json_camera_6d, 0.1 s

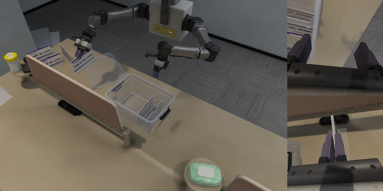R -428 -259 1479, -41 91 1, -85 -38 36, 5. L 104 -158 1475, -10 71 70, 51 -57 65, 94. Base. Camera 1940, 1 -70 -72
{"right": {"position": [-0.428, -0.259, 1.479], "rotation": [-0.330, -0.139, -0.934, -0.851, -0.384, 0.358], "gripper": 0.005}, "left": {"position": [0.104, -0.158, 1.475], "rotation": [-0.855, -0.421, 0.304, 0.510, -0.568, 0.646], "gripper": 0.094}, "base": [0.000, 0.000, 0.000]}

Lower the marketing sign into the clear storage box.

{"right": {"position": [-0.426, -0.258, 1.477], "rotation": [-0.332, -0.139, -0.933, -0.851, -0.383, 0.359], "gripper": 0.000}, "left": {"position": [0.106, -0.157, 1.473], "rotation": [-0.855, -0.420, 0.305, 0.510, -0.567, 0.647], "gripper": 0.094}, "base": [0.001, 0.025, -0.005]}
